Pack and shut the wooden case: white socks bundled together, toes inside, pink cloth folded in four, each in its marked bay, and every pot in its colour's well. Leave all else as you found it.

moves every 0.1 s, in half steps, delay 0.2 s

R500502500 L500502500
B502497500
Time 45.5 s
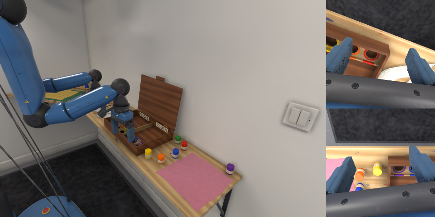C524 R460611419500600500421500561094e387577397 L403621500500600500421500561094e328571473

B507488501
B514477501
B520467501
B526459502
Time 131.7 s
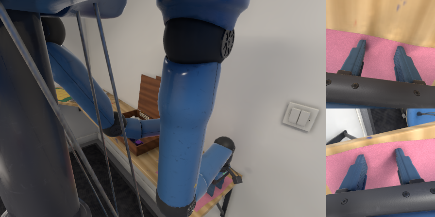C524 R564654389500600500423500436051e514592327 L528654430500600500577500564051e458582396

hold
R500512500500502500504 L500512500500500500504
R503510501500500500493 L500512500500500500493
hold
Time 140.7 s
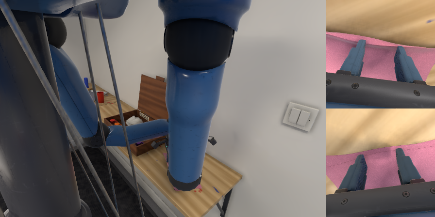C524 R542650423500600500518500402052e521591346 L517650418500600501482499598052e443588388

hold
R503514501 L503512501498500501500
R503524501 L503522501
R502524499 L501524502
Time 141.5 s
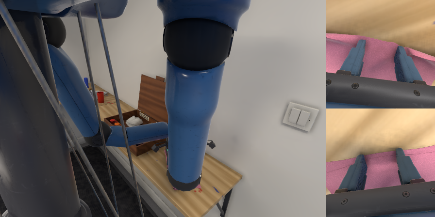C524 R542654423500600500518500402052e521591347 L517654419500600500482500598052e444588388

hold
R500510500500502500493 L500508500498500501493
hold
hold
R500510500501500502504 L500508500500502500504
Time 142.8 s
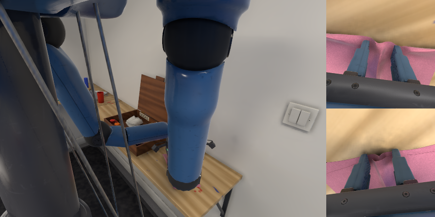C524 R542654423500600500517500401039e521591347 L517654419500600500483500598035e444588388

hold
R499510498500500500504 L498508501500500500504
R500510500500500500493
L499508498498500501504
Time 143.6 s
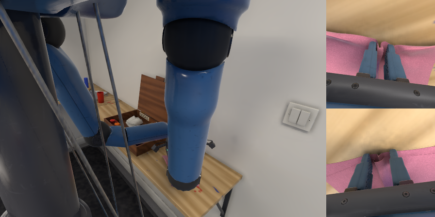C524 R542654423500600500517500401026e521591347 L517654419500600500483500598013e444588388

R499510498500500500493
R499510498500500500504 L498508501500500500504
R500510500500500500493
L497508499498500501504
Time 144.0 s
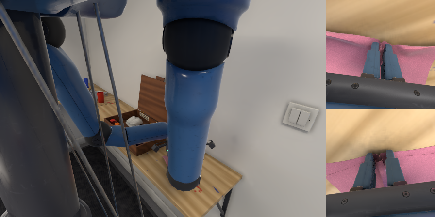C524 R542654423500600501517500401019e521591346 L517654419500600500483500598007e444588388

hold
R500510500498500501504 L498508501501500502504
hold
R501510497500500500495 L498508501498500501504
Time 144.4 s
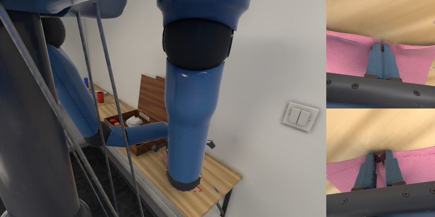C524 R542654423500600500517500401013e521591347 L518654419500600500483500599003e444588388

hold
hold
hold
hold
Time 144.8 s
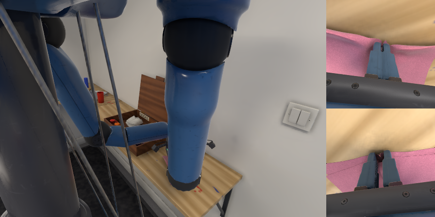C524 R542654423500600500517500401011e521591347 L518654419500600499483501598003e444588388

hold
R500510500500500500497
hold
R500510500500500500497
R500510500500500500497
R500506500498500501497
R500498500498500501497
R501494502500500500515
R499496504
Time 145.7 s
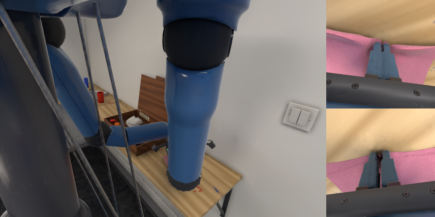C524 R542654423500600500517500401010e521591347 L518654419500600499483501598003e444588388

R500506506
R499514504
R501514502
R500510500
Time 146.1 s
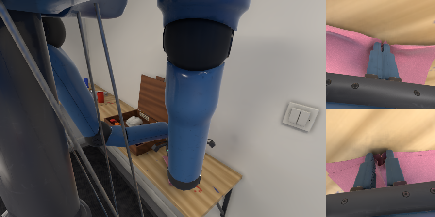C524 R542654424500600500517500401025e521590347 L518654419500600499483501598003e444588388

hold
hold
R500510500500500500493
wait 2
R500510500500500500504
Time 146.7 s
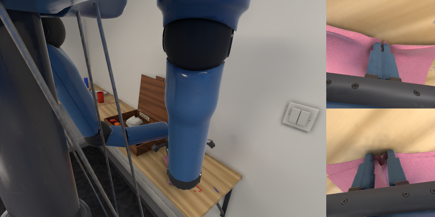C524 R542654424500600500517500401025e521590348 L518654419500600500483501599003e444588388

R500510500500500500493
hold
hold
R500510500500500500495
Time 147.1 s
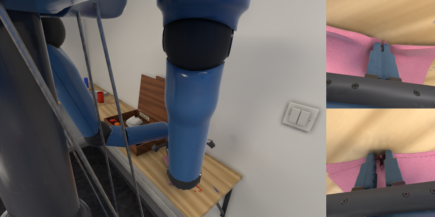C524 R542654424500600500517500401013e521590348 L518654419500600500483501599003e444588388

hold
R500510500500500500497
hold
hold
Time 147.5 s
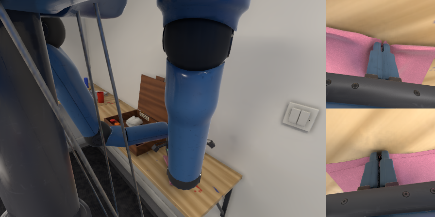C524 R542654424500600500517500401003e521590347 L518654419500600500483500599003e444588388

hold
R500510500500500500497
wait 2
R501492502 L498492501500500500490
R501474502 L498474501
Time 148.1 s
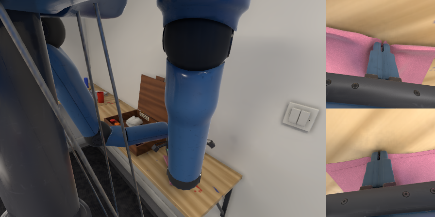C524 R542654424500600500517500401003e521590347 L518654419500600500483501599003e444588388

R500456500 L500454500
R499446498 L499444498
R499452498 L499452498
R500466500 L500468500
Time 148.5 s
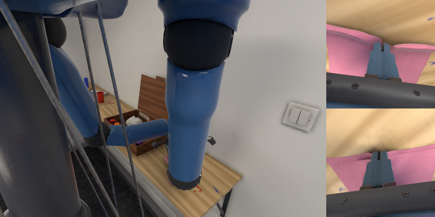C524 R542647424500600500517500401003e521591347 L517646419501600500483501598003e443588388

R500484500 L500484500
hold
hold
hold
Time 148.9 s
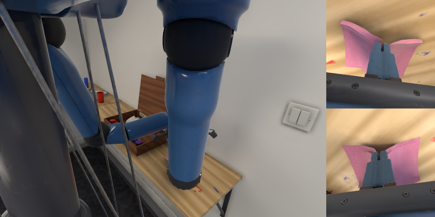C524 R542640424500600500517500401003e521590347 L517640419500600500483500598003e444588388

R500476500 L500478500
R499448498 L500450500
R498428501504502499500 L499428504501502502500
R496416508508504497500 L496414514503504501500
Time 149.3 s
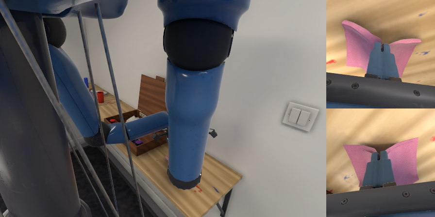C524 R542636424500600501517501401003e521590348 L517636419501600500483500598003e444588388

R488418527514512497500 L490416539509512490500
R478430547520522497500 L481430570513522483500
R467446566515530501500 L470448594515530489500
R462462576508536504500 L465462609516536497500
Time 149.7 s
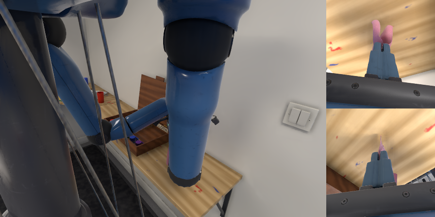C524 R541618428502600509510509401003e521590352 L516618425506600504490496599003e445588391

R462472580504538505500 L465472615515538501500
R462476580502536506500 L465476615512536504500
R457480578497538505500 L462482614509536508500
R453488579494538502500 L462488612506538511500
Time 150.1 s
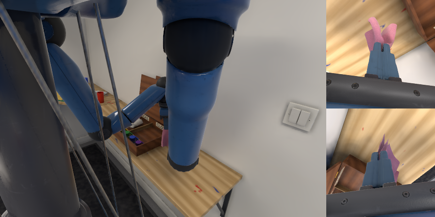C524 R532609445504599514483514403003e520584367 L508609449511599512517486598003e446586399

R450496582497538499500 L462496612501538510500
R448500585501538496500 L462502614498538507500
R446502586505538496500 L462504614503538501500
R449504587509536495500 L465504615508538497500
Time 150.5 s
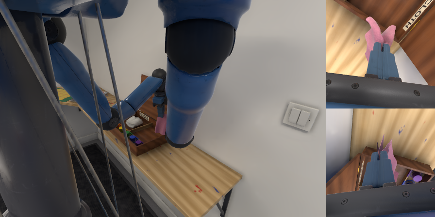C524 R522606463507599510455512412003e516574385 L500606474508599511545487588003e448579414

R448508585511536494500 L466508613509536495500
R453516579511534496500 L468516606511534494500
R470544556511522494500 L481544574512524492500
R484570528512512492500 L492570539512512492500
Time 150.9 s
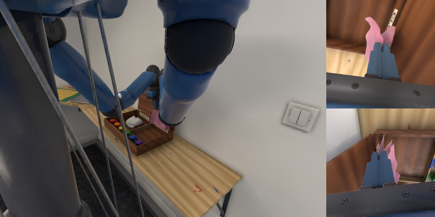C524 R510607483514598512433518428003e509561399 L492608500513598512567482572003e446573427

R488580502510504492500 L491580505510504492500
R484576484509500495500 L484576484508500493500
R474570473507500496500 L474568473506500494500
R468564467505500496500 L466564467
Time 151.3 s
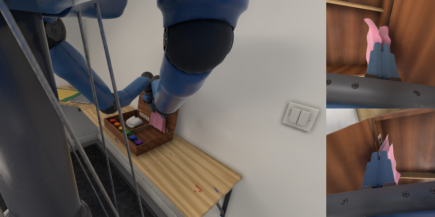C524 R506622488520597517428526436003e505561398 L489622507520596518572474564003e442576424

R461560465503500497500 L461560465503500497500
R461556465503500497500 L460556463503500497500
R460552463503500497500 L460554463503500497500
R460548463501500497500 L460550463503500497500
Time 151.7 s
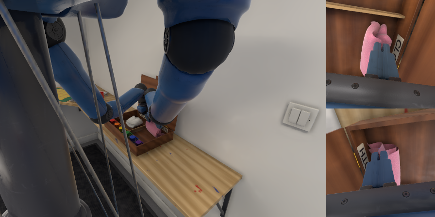C524 R498635481523595520429531437003e501567391 L481635500523595521571469563003e435584413

R463542466501500497500 L463542464503500497500
R464538468503500497500 L466536467503500497500
R467532471503500497500 L470532472
R475526477501500497519 L473526477501500497519
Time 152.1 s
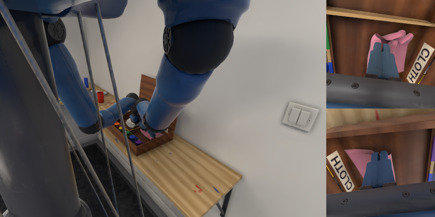C524 R489645473525594522429533437003e498571386 L472645492525594523570466562003e429588403

R485516488 L485516488
hold
hold
hold
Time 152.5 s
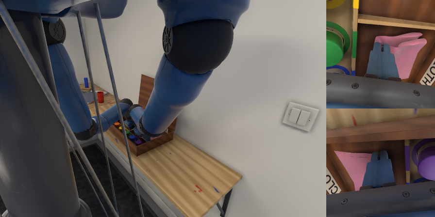C524 R485649469527594523430535438009e496572384 L468649488527593524570464562003e426590399

R500502500
hold
hold
hold
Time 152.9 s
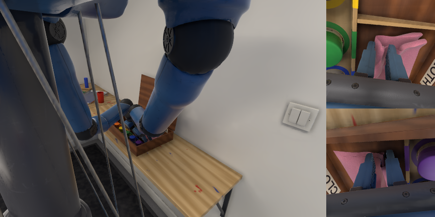C524 R485649469526594523430535438022e496572384 L468650488526594524570465562022e426590399

R500480500 L500478500
R501456497 L500452500500498500504
R511436482499500503500 L504424507499492498500
R521426463497500503500 L509404514496484495513
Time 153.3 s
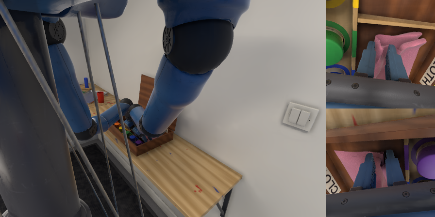C524 R485646469526594523430535438022e497574382 L468646488526593524570465562022e426590398

R538440437494500506500 L518394528494468487500
R551462413491500510500 L526396540490454482512
R558478402489500510500 L533396548487448481500
R558484402489500510500 L534398552487446479511
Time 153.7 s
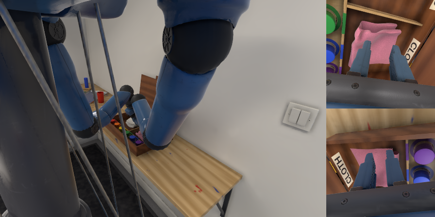C524 R491631458522595520429530437022e504583368 L471624493528592526554463575042e429587406

R557488405489500510500 L533398554486444477500
R551490413491500510500 L532396552484442476511
R537492435492502507500 L534398550484442476500
R523496456 L532398552485444475511
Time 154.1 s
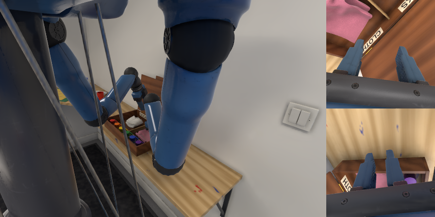C524 R503627437514598513427519435022e512590352 L478600504532590529511466594065e435580421

R514500478496500501500 L532398552483446474500
L532398552483446474510
L532404551484448476500
L528412545484452478504
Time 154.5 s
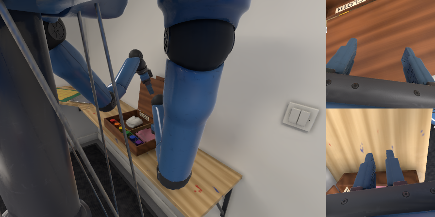C524 R507626429511599510426515434022e513591347 L486577516536588532465481592087e442567436

L520432533487464481500
R499502498 L513456521494476487500
L505480509498488494500
hold
